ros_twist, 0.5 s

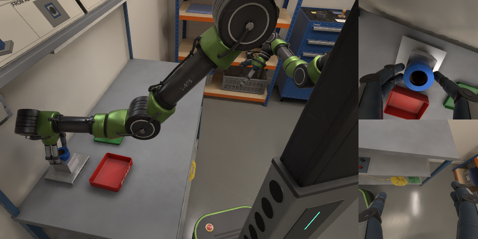R 652 -160 125, 42 44 -79, 89 -38 26, 126, tips 0 -75 146, 12 74 147, -12 74 147. L 280 774 98, -1 1 -100, 98 -18 -1, 56, tips 0 38 145, 12 -35 147, -12 -36 147. Base. Camera -391 482 796, 73 -19 -66, -24 -97 2

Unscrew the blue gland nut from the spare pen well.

right_twist: {linear: {x: 0.000, y: 0.000, z: 0.000}, angular: {x: 0.00, y: 0.00, z: 0.00}}
right_gripper: {position: 0.126}
right_thumb: {thumb_x: 0.000, thumb_y: 0.000, thumb_z: 0.000}
right_index: {index_x: 0.000, index_y: 0.000, index_z: 0.000}
right_middle: {middle_x: 0.000, middle_y: 0.000, middle_z: 0.000}
left_twist: {linear: {x: 0.001, y: 0.001, z: 0.000}, angular: {x: -0.01, y: -0.01, z: -1.18}}
left_gripper: {position: 0.051}
left_thumb: {thumb_x: 0.000, thumb_y: 0.000, thumb_z: 0.000}
left_index: {index_x: 0.000, index_y: 0.011, index_z: 0.000}
left_middle: {middle_x: 0.000, middle_y: 0.011, middle_z: 0.000}
cmd_vel: {linear: {x: 0.000, y: 0.000}, angular: {z: 0.000}}
